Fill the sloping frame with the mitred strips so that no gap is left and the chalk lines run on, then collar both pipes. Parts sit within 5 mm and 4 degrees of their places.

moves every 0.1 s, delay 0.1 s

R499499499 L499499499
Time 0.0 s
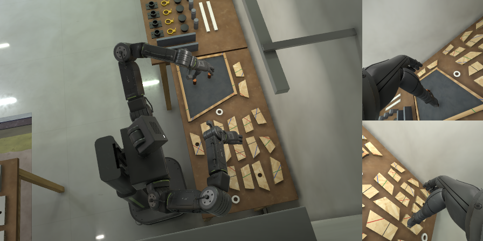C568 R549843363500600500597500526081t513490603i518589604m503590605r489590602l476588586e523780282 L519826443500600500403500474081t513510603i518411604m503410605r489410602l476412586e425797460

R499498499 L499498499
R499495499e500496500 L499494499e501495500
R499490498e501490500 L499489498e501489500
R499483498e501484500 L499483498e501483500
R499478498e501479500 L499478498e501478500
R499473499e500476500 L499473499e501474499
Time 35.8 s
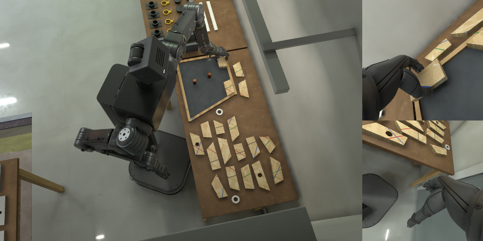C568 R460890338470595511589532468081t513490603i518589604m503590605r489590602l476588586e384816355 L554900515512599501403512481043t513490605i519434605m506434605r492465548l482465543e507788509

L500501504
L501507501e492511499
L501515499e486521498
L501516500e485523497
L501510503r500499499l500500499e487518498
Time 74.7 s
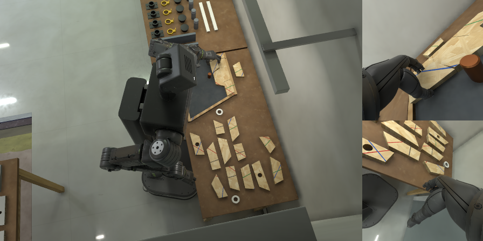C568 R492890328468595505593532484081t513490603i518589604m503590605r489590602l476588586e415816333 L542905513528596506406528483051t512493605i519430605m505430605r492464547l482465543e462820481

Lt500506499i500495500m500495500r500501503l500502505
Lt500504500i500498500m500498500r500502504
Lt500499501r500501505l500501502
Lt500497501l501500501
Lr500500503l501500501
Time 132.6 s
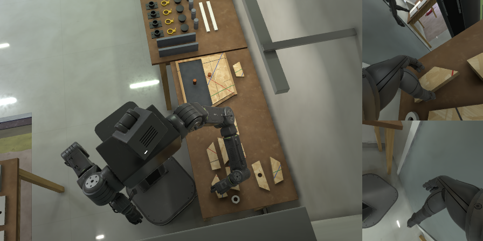C568 R430890285479595524561532428081t513490603i518589604m503590605r489590602l476588586e373815338 L539903316499600500590500543063t513499605i520423605m506423605r492467555l482467550e540830386

hold
hold
L499506499500501499500t500496500i500504500m500505500
L499513499
L498515499t500496500i500504500m500505500
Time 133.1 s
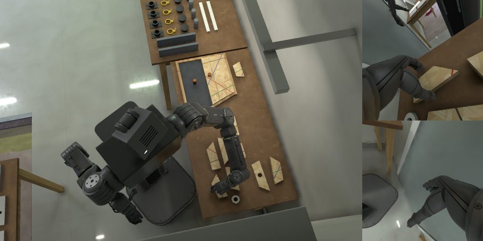C568 R430890285479595524561532428081t513490603i518589604m503590605r489590602l476588586e373816338 L539906316500600500591500542058t513496605i520426605m506426605r492467555l482467550e540831385

L499513500t500496500i500504500m500505500
Lt500496500i500504500m500505500
Lt500496500i500505500m500505500
Lt500496500i500505500m500505500
Lt500501500i500505500m500501500
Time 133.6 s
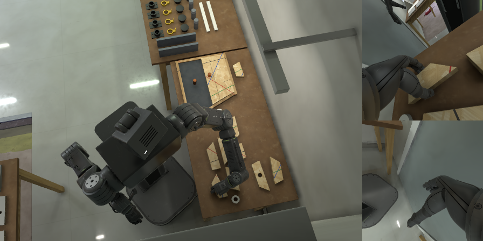C568 R430890285479595524561532428081t513490603i518589604m503590605r489590602l476588586e373816338 L539909315500600500591500542048t513492605i520432605m506432606r492467555l482467550e539832384

Li500505500
Lt500487499i499505499m499506498r500499499
Lt502471495i499510498m499513496r500500498l501500498
Lt503461490i498515497m499517495r500500497
Lt503464490i499517497
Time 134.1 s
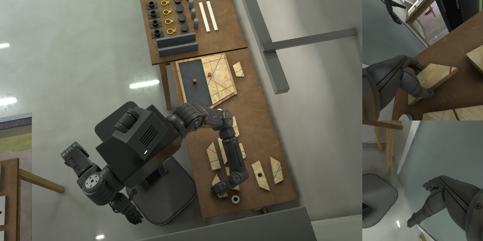C568 R430890285479595524561532428081t513490603i518589604m503590605r489590602l476588586e373816338 L539909316500600500591500542044t513490605i520434605m505434605r492466554l482467549e539832384

Lt503463489i498519496m500519494r500500498l500500498
Lr500500498
L499500500r500500498l500500498
hold
Li499519496r500500498l500499498
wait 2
L499488500r500499498l500499498
L499475500
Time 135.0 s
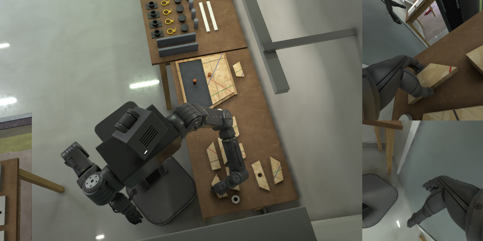C568 R430890285479595524561532428081t513490603i518589604m503590605r489590602l476588586e373816338 L539908316500600500591500542043t513490605i520434605m506434605r492466549l482466544e539832385

L500461500499500500500
L500457500e520478516
L499461500r499499499e520479512
L499471500
L499483500
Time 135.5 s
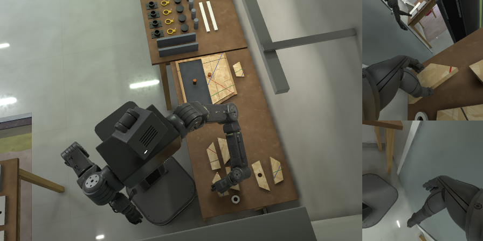C568 R430890285479595524561532428081t513490603i518589604m503590605r489590602l476588586e373816338 L539893316501600500591499542043t513490605i520434605m506434605r492465547l482465543e545826390

hold
hold
hold
B500501501
B497504508
B493510520
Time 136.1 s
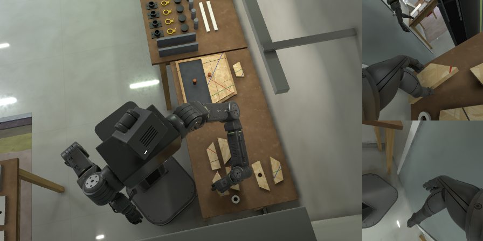C568 R430890285479595524562532428081t513490603i518589604m503590605r489590602l476588586e373816338 L539890316500600500591500542043t513490605i520434605m506434605r491465547l482465543e546824391

B488518536
B483525550
B478531561
B475534569
B473536574
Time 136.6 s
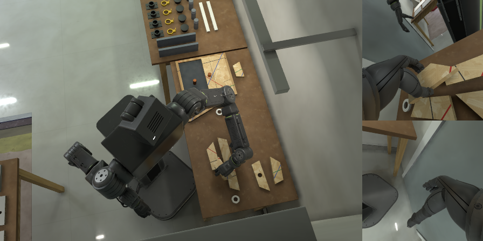C568 R441890294476595521571532437081t513490603i518589604m503590605r489590602l476588586e377815340 L544891340500600500584500555043t513490605i520434605m506434605r491465547l482465543e541824417

B473537576
B473537574
B475534569
B478530561
B482525551
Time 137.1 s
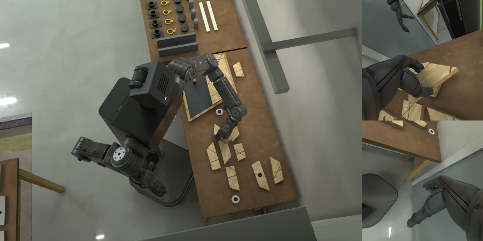C568 R457890319471595514585532458081t513490603i518589604m503590605r489590602l476588586e384816345 L545891390500600499566500575043t513490605i520434605m506434605r491465547l482465543e521824462

B487519538
B492512523
hold
hold
hold
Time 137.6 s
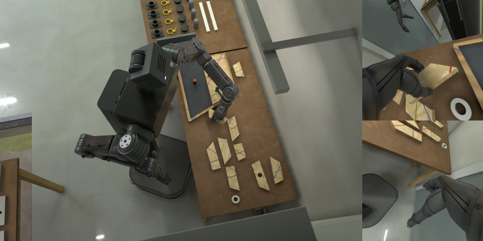C568 R462890331470595510589532469081t513490603i518589604m503590605r489590602l476588586e386816347 L540890412501600499557500582043t513490605i520434605m506434605r491465547l482465543e509824480

hold
hold
hold
hold
hold
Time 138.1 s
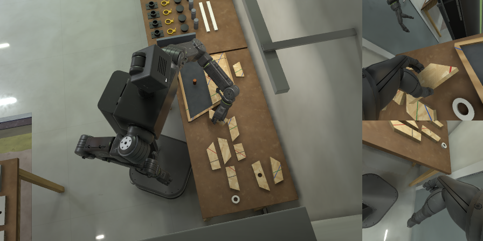C568 R462890330469595510589532469081t513490603i518589604m503590605r489590602l476588586e386816347 L541891411501600500557500582043t513490605i520434605m506434605r491465547l482465543e509824480

hold
L497500508501503499500
L493501520502508498500
L488502538504514497500e500478521
L484503552505519496500e502467528
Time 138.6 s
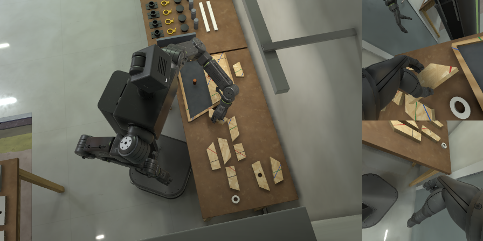C568 R462890330469595511589532469081t513490603i518589604m503590605r489590602l476588586e386816347 L540891414502600501560498580043t513490605i520434605m506434605r491465547l482465543e509822482

L480504565506524494500
L478505572507526493500
L477505575507528493500
L477504575506528493500
L477504573505527492500
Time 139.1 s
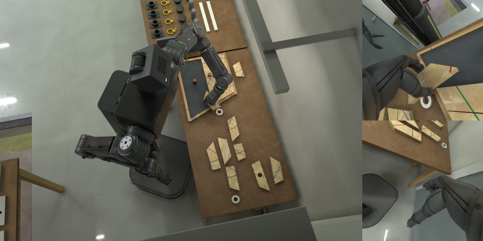C568 R462890330469595510589532469081t513490603i518589604m503590605r489590602l476588586e386816347 L532893442512599507582486555043t513490605i520434605m506434605r491465547l482465543e507806495

L479504568504525492500
L482507557503521493500
L487510544502517495500
L491513528502511497500
L495512515
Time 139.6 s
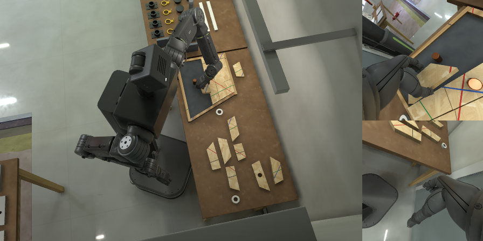C568 R462890330470595510589532469081t513490603i518589604m503590605r489590602l476588586e386816347 L523896470525597505594474522043t513490605i520434605m506434605r491465547l482465543e507788502

L497508506501502499500
hold
hold
L500500499
hold
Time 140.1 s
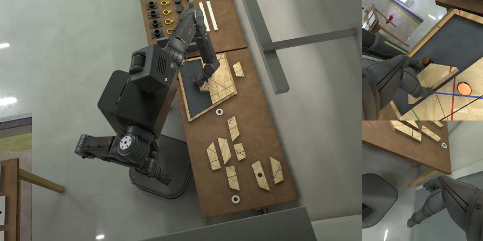C568 R462890330470595510589532469081t513490603i518589604m503590605r489590602l476588586e386816347 L522899474527596505595472517043t513490605i520434605m506434605r491465547l482465543e506789502

hold
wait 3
L500501499
L501503499500499500500
L501511499
L501517499
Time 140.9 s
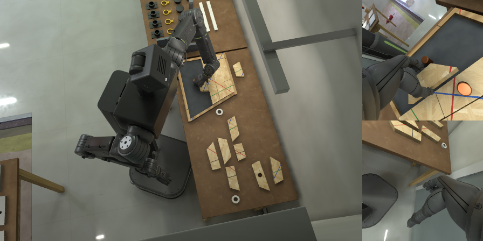C568 R462890330470595510589532469081t513490603i518589604m503590605r489590602l476588586e386816347 L523901474527596505594472518043t513490605i520434605m506434605r491465547l482465543e505791501

L502516499
L504509500
hold
hold
hold
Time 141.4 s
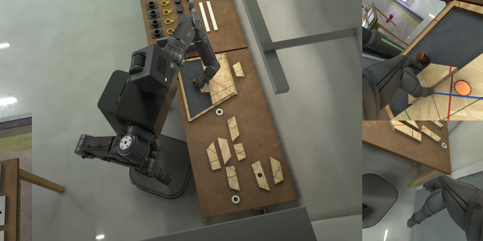C568 R462890330470595510589532469081t513490603i518589604m503590605r489590602l476588586e386816347 L524905474527596505594472518043t513490605i520434605m506434605r491465547l482465543e504796500

hold
L501499499t502481497i499510499m499510498
Lt500501500i500501500m500501500
L502499500i500499500m500499500
L502500500t500501500i500499500m500499500
L503500500t500501500i500498500m500499500
Lt500503500i500498500m500498500
Lt500507500i500493500m500493500r500501503l500501502
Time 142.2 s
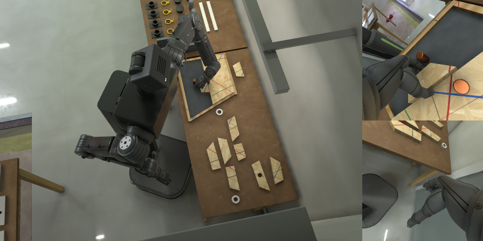C568 R462890330470595510589532469081t513490603i518589604m503590605r489590602l476588586e386816347 L524905474527596505594472518050t513492605i521430605m506430605r491465547l482465543e504796500

Lt500505500i499493500m500493500l501502503
Lt500502500i499493500m500494500r500501506l500501503
hold
Li499495500m499497500l500500501
L499498497t500502500i500492499m499494500r500500502l500500501
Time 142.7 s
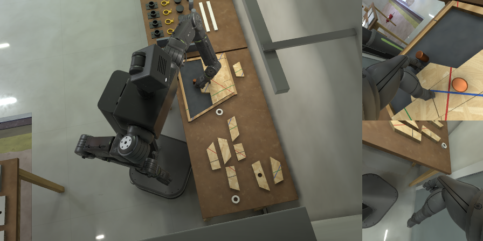C568 R462890330470595510589532469081t513490603i518589604m503590605r489590602l476588586e386816347 L525905474527596505594472518060t513497605i520425606m506424605r492466553l482466546e504796500

L500486490i500491499m499494500r500500502l500500501
L501475479499500501500m500495500l500500501
L502473463499500503500i500502500m500501500l500500501
L504481447499499504500i500506500m500505500r500500501l500500501
L505491434499499505500l500500501
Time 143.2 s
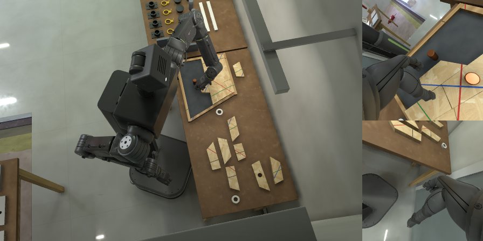C568 R462890330470595510589532469081t513490603i518589604m503590605r489590602l476588586e386816347 L525897463525597504595475518067t513499605i520420605m505420605r492466555l481466548e506795500

L506497427499499505500i500503500l500500501
L506499423499499505500l501501502e513549469
L506499420499499505500e526541462
L506499419499499505500e537532457
L506499419499499505500e542526452
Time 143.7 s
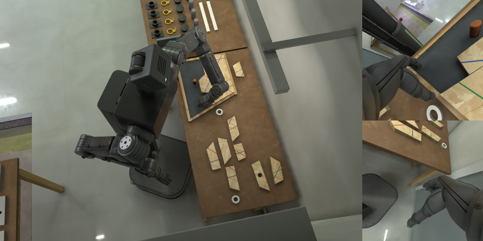C568 R462890330470595510589532469081t513490603i518589604m503590605r489590602l476588586e386816347 L528897430517598503596483520064t513499605i520422605m505423605r492466556l482467550e513814487

L506500421499499505500e545520447
L506499421499499506500e546513442
L506499421498499506500e545507437
L506499421498499505500e542502433
L506499422498499505500e536499429
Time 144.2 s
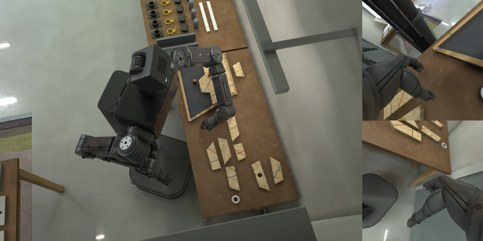C568 R462890330469595510589532469081t513490603i518589604m503590605r489590602l476588586e386816347 L531897399509600502597491521064t513499605i520423605m505423605r492466556l482467550e529820467

L506499423499499505500e525501428
L506499428499499505500e513505432
L504500434498499504500e506504436
L503506447498499503500e501502445
L502512461e497502454
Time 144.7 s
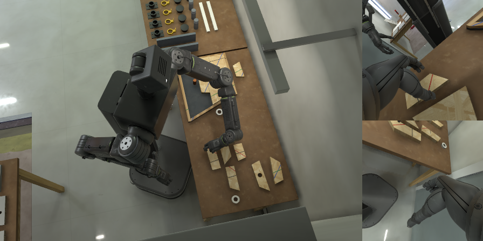C568 R462890330469595511589532469081t513490603i518589604m503590605r489590602l476588586e386816347 L533897367502600501597498522064t513499605i520423605m505423605r492466556l482467550e540821436

L501517476499499501500
L500518488
L500513496
hold
L499501500
